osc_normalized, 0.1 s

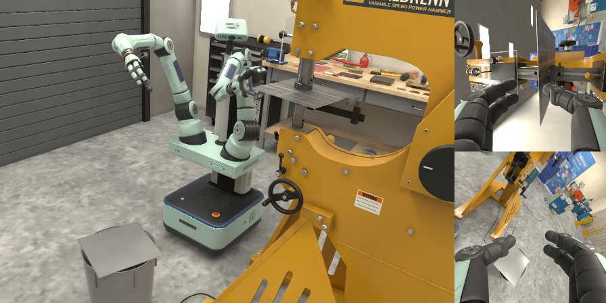R 557 -59 1100, 22 82 -52, 76 19 62, 55, tips 0 -40 176, 15 38 178, -15 38 178. L 334 447 1189, 12 90 42, 6 42 -91, 48, tips 0 36 177, 15 -34 178, -15 -34 178. Camera 1869 1319 1635, -76 -51 -42, -58 81 8

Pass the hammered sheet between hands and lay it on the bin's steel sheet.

[0.000, 0.000, 0.000, 0.000, 0.000, 0.000, 0.27, 0.000, 0.000, 0.000, 0.000, 0.000, 0.000, 0.000, 0.000, 0.000, 0.010, 0.061, 0.004, 0.000, 0.000, 0.000, 0.50, 0.000, -0.006, 0.000, 0.000, 0.000, 0.000, 0.000, 0.000, 0.000]
